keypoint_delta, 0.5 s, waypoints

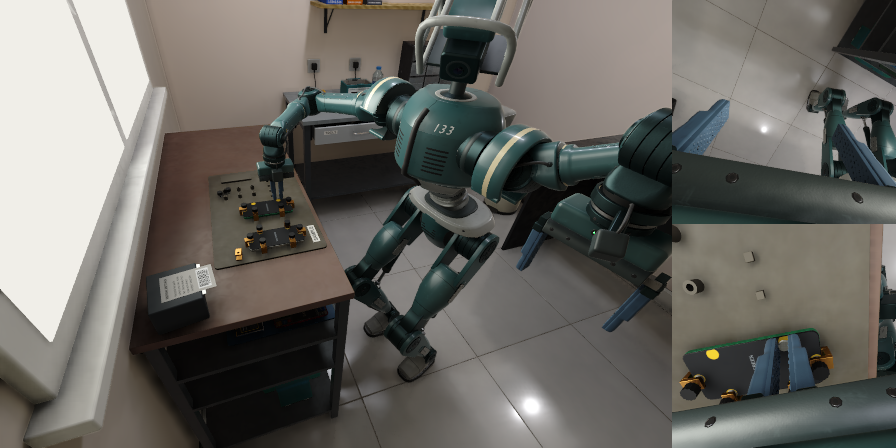R -174 607 910, 0 100 0, 95 0 32, 11. L 328 331 288, 0 100 0, -54 0 84, 110. Base. Camera 649, 2 62 78, 100 -4 0

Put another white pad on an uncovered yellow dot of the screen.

R501508500503499502494499499 L500500500 B500500500
